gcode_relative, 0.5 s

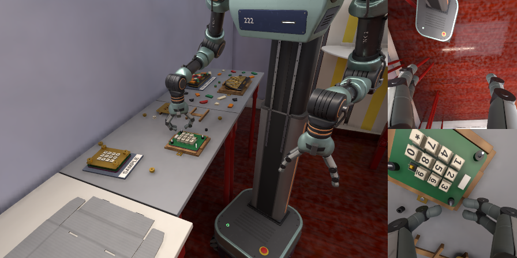R 246 -339 40, 0 0 -100, 77 -64 0, 34, tips 0 -27 130, 12 25 131, -12 25 131. L 262 250 115, 0 0 -100, -21 98 0, 126, tips 0 75 145, 12 -74 147, -12 -74 147. Base. Camera 861 383 621, -59 -61 -53, -69 72 -6

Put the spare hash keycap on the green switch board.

T1 G91 G1 X-10.6 Y-100.6 Z22.9 A0.3 B0.2 C41.8 S34.2
T2 G91 G1 X0.0 Y-0.9 Z0.2
